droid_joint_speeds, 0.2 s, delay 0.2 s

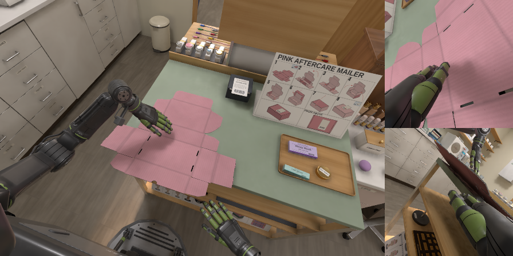R joints -38 29 21 111 99 -62 -86, 256 -269 788, 24 35 -91, 50 76 42, 30, tips 55 104 74, 27 143 97, 5 154 102, -17 145 98, -40 123 85. L joints 43 19 -30 87 52 -96 -39, 509 124 898, -4 22 -97, -30 93 23, 28, tips 56 -104 74, 27 -143 97, 5 -151 104, -18 -145 98, -39 -120 88. Torso joints 456. Base. Camera 146 -167 1580, 54 13 -83, 32 -95 5

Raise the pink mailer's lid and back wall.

[0.54, 0.54, -0.08, -0.09, -0.02, -0.09, 0.65, 0.70, 0.000, 0.000, 0.000, 0.000, 0.000, 0.000, 0.000, 0.000, 0.000, 0.000, 0.000, 0.000, 0.000, 0.000, 0.000, -1.27, -0.15, 0.09, 0.98, -0.82, 1.02, 0.62, 0.69, 0.000, 0.000, 0.000, 0.000, 0.000, 0.000, 0.000, 0.000, 0.000, 0.000, 0.000, 0.000, 0.000, 0.000, 0.000, -0.001, 0.000, 0.000, 0.00]
